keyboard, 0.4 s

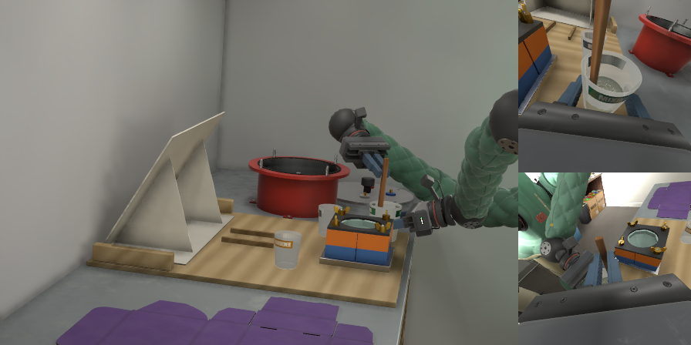R 314 398 1985, 35 37 -86, -92 -1 -38, 11. L 328 525 1994, -89 32 31, 33 0 94, 67. Base. Camera 576, 1 21 98, 100 -7 0

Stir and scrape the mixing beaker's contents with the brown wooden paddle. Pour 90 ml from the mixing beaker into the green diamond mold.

R> d12 w55 x11 L> d1 r1 w1 x3 B 0 0 0.1
